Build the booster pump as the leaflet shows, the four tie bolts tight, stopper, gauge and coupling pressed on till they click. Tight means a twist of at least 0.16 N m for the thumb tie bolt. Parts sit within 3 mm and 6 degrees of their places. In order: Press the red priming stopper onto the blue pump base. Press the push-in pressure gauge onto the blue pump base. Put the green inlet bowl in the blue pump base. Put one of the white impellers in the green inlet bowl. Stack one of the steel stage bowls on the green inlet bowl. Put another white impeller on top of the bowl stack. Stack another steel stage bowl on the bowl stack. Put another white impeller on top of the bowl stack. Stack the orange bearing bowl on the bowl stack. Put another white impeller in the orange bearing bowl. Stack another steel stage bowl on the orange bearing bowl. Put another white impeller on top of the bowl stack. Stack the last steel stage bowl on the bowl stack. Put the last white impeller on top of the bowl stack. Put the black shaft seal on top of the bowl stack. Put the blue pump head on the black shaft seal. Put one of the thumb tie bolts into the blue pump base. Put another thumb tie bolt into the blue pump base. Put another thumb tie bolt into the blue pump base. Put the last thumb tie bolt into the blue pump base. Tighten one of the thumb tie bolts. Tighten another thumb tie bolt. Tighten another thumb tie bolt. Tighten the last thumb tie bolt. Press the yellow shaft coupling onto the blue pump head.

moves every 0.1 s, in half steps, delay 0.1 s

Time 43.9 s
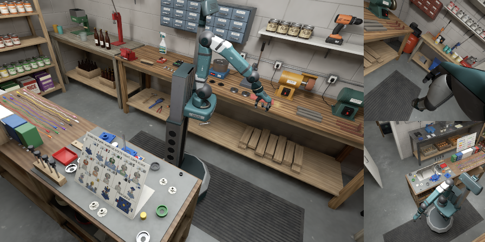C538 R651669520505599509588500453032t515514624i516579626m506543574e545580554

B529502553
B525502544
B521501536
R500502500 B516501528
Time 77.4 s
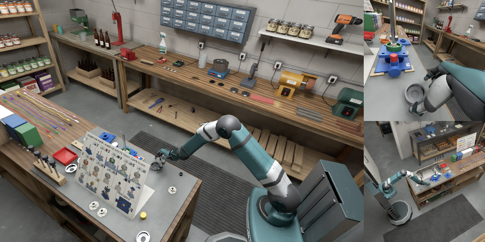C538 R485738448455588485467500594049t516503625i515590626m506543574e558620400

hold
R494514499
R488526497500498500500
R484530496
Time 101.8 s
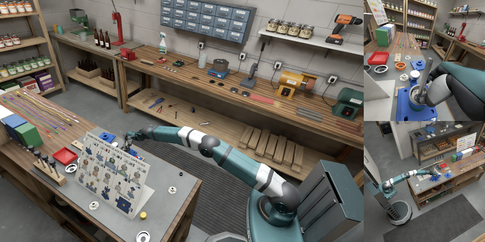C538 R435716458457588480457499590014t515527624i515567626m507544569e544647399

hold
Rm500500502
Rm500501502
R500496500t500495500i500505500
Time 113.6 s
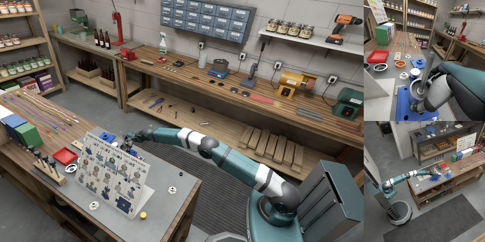C538 R435720458457588480457500590045t515506625i515588625m507544569e544650399

R500478500m499500504
R500468500
R500468500m500500501
R500476500
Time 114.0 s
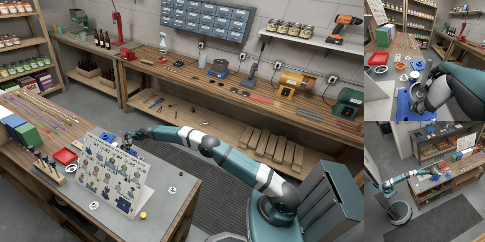C538 R435716458457588480457500590045t515506625i515588625m506544574e544647399

R500486500
hold
hold
hold
R500478500t500511500i500488500
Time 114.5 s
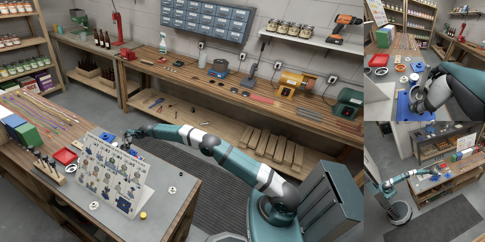C538 R435713458457588480457500590045t515506625i515588625m506544574e545645399

R500452500
R500424500t500510500i500489500
R500406500t500509500i500490500
R499394498t500509500i500495500
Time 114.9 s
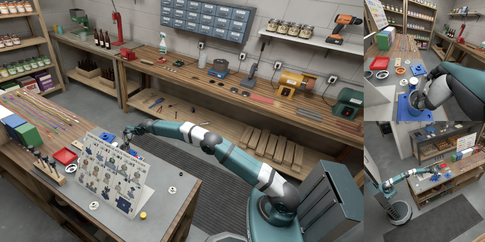C538 R435704458457588480457500590029t515516625i515576626m506544574e545641398

R498394491t500507500i500495500
R495398478500496500500t500502499i500494499
R490402465500494498500t500502500i500497500
R483416444500492500500t500504499i500496499
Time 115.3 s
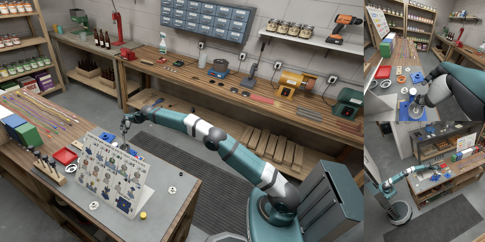C538 R434682456457588479456499590017t515524625i515569625m506544574e547633396

R478438424500490500500t500501500i500501500
R471464408500488500500
R469488400498486500500
R469510400500486498500
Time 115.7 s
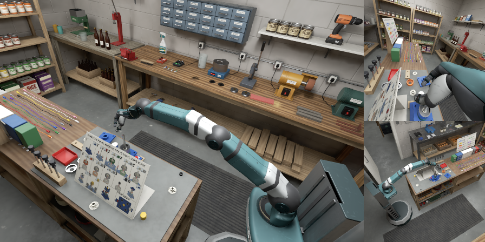C538 R430668441459588477449499586015t515526624i516568625m506544574e547626390

R469524400500484500500
R469536402500486500500
R470546404500486500500
R473554409500486500500
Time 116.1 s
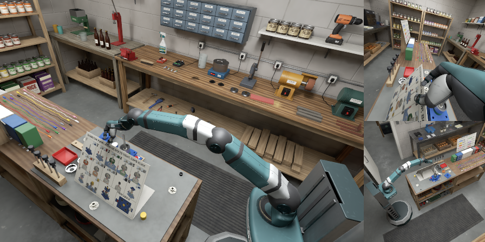C538 R424673420462588472440500580016t515525624i516568625m506544574e546622381

R474560413500488500500
R475568420498488500500
R476576424500490500500
R478580431500490500500
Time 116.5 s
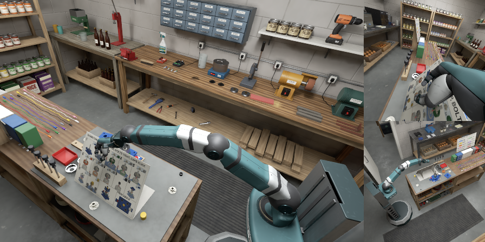C538 R419685402465588469433500574016t515525624i516568625m506544574e542625375

R482586438500492500500
R484592447500492500500
R486596455500494500500
R490600467500496502500
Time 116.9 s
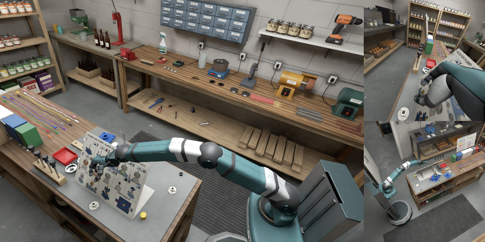C538 R415704389468588466428500569016t515525624i516568625m506544574e537633371

R493602478500498502500
R497602487500498500500
R498596493
R500578498
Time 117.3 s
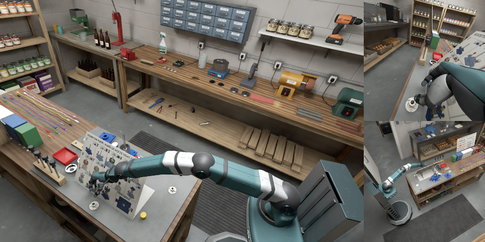C538 R413725384468588465426500568016t515525624i516568625m506544574e533646370

R500554500
R500526500
hold
hold
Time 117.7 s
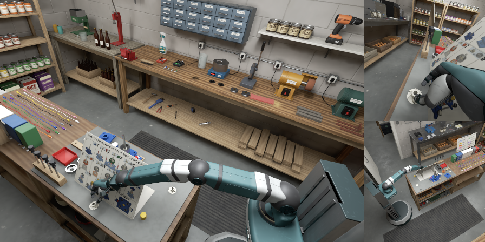C538 R413738383469588465426500567016t515525624i516568625m506544574e531655370

hold
hold
R497514497
R492526490500498500500
R491532487
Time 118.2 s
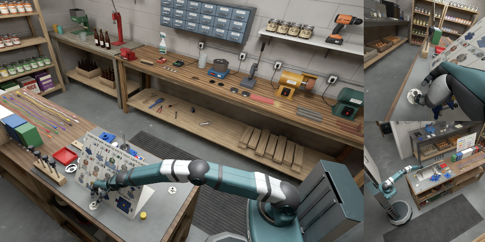C538 R413738383468588465426500567016t515525624i516568625m506544574e531656370

R492526490
R497516495
R499506498
hold
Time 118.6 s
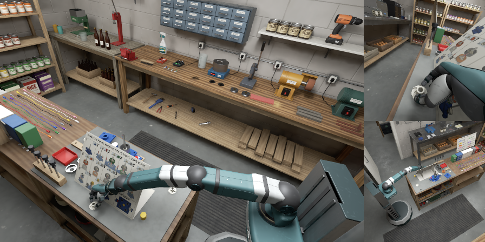C538 R411744381469588465425500567016t515525624i516568625m506544574e531663369

hold
Rt500504500i500496500
hold
Rt500504500i500496500
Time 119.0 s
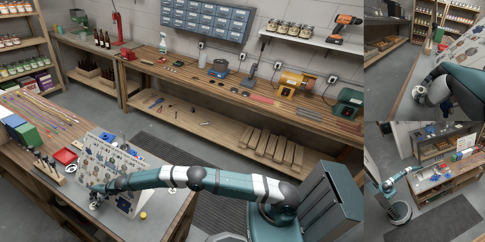C538 R411744381469588465425500567013t515527624i516566625m506544574e531663369

Rt500504500i500496500
Rt500504500i500496500
Rt500499500i500499500
Rt500503499i500496499
Rt501507498i501492498m500500497
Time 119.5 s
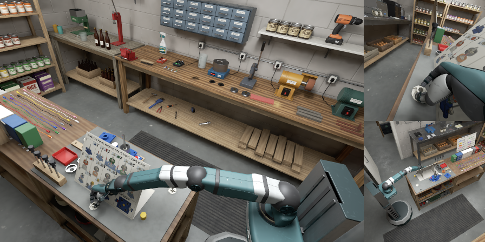C538 R411744381469588465425500567009t515530625i516563626m506544574e531663369

R500496500i501493498
R500478500t500508498i501493498m500500497
R500452500m500500497
R500426500m500500497
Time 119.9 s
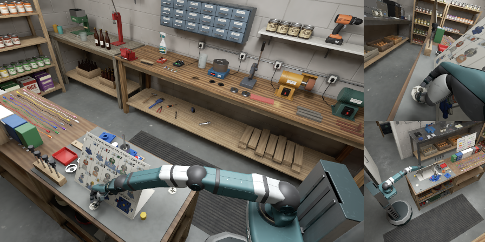C538 R411742381469588465425500567008t515530624i516562625m506544571e531662369

R500406500t501508498m500500497
R500396500
R502392500m500500497
R501392502
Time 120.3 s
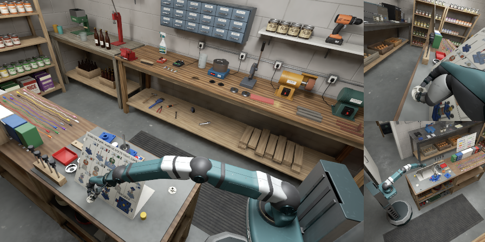C538 R411724381468588465426500567008t515531624i516562625m506544568e532647368

R501392504m500500497
R505394512
R507396522500502500500m500501498
R512400536500506500500
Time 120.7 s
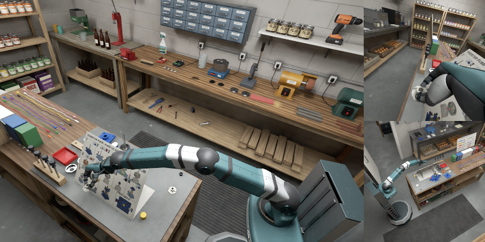C538 R411701382468588465426500567008t515531624i516562625m506544564e536635368

R515408549500508500500
R520418563500508500500
R525428574500510500500
R526440585500512500500
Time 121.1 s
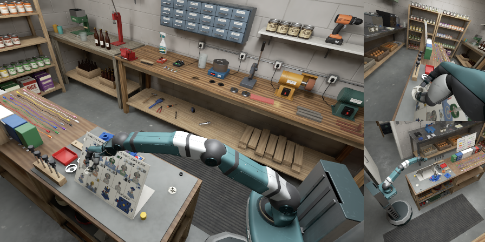C538 R414681392466588467429500571008t515531624i516562625m506545563e540626371

R529454592500514500500
R530466596500514500500
R531474598500514498500
R534486603500514498500
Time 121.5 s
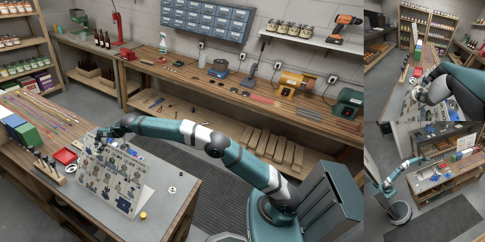C538 R420671411463588470436499577008t515531624i516562625m506545563e544623378

R534500603500516500500
R532514603500516500500
R532522603500514500500
R533530601500514500500
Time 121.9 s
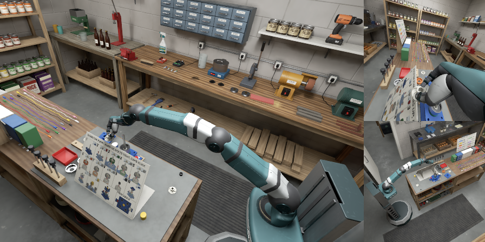C538 R427670432461588474445500584008t515531624i516562625m506545563e546625386

R531536598500514500500
R527542589500512500500
R525550574500510500500
R515550547
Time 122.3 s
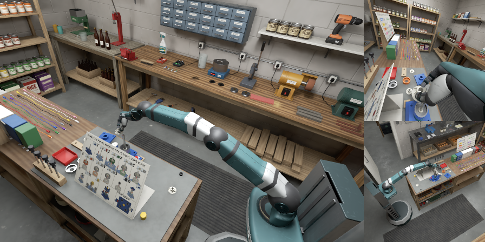C538 R433678452459588478454501589008t515531624i516562625m506545563e547632395

R507544520501502502500
R502528507
R501510502500500500500
hold
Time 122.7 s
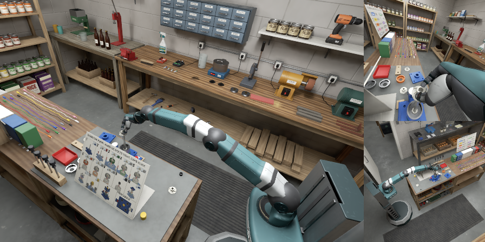C538 R434686458457588480457499590008t515531624i516562625m506545563e547635397

hold
R502500499500502502500
R504504499496508509500
R506508500494514515500
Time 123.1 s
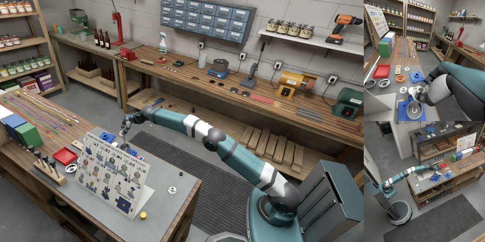C538 R435687458457588480457500590008t515531624i516562625m506545563e547635397

R506510501495512513500
R504512501
R500512500
R500512500
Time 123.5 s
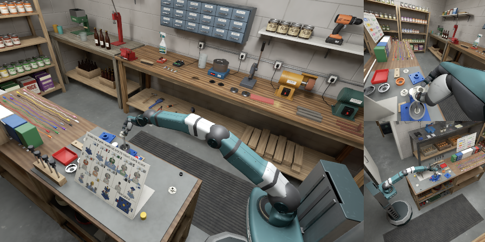C538 R435688459449584480464500593008t515531624i516562625m506545563e549631396

R500512500
R500512500
R500512500
R500508500
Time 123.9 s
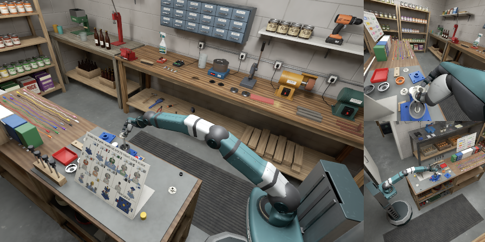C538 R435691459449584480463500593008t515531624i516562625m506545563e548632397

hold
hold
hold
R500504500
R500520500
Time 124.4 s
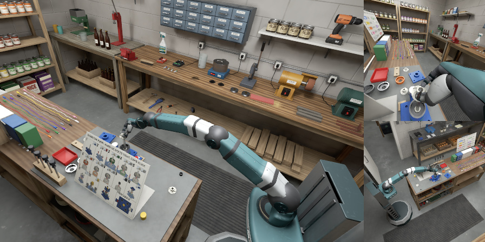C538 R435692459449584480463500593008t516531624i516562625m506545563e548632397

R500542500
R500562500
R502574500
R502572500
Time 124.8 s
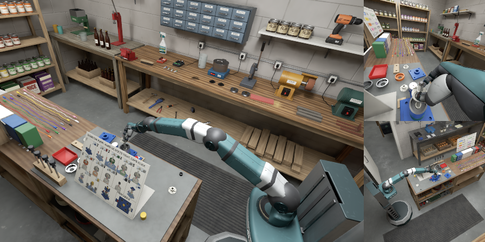C538 R435702458449584480463500593008t516531624i516562625m506545563e547635397

R502566500
R502550500
R502532500
R502520500
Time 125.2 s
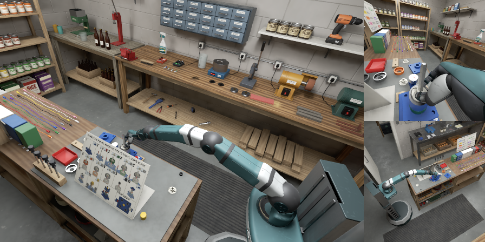C538 R435715458449584480463500593008t516531624i516562625m506545563e545642399

R500512500
R500506500
R502502500
hold
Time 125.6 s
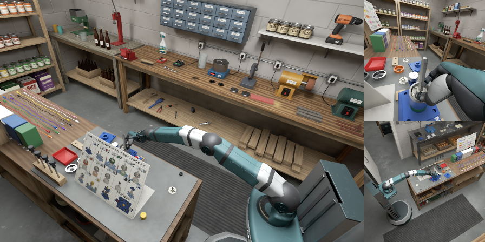C538 R435717458449584480463500593008t516531624i516563625m506545563e545644399

hold
Rt500505499i500494498
Rt500502500i500498500
Rt500499500i500501500
Rt500497500i500503500
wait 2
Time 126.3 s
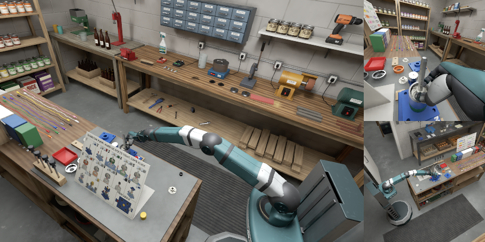C538 R435717458449584480463500593011t516529624i516565625m506545563e545644399

R500496500i500501500m500500502
R500484500i500501500m500501504
R500472500t499499500m500500505
R500468500m500499508
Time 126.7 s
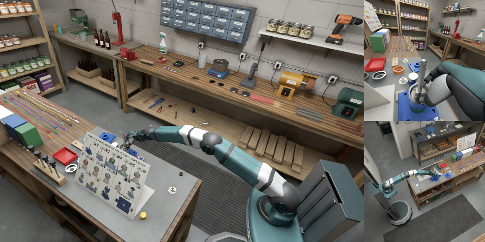C538 R435715459449584480463500593013t516528624i515567625m506545566e545643399

R498470500
R500482500m500499504
Rm500500502
hold
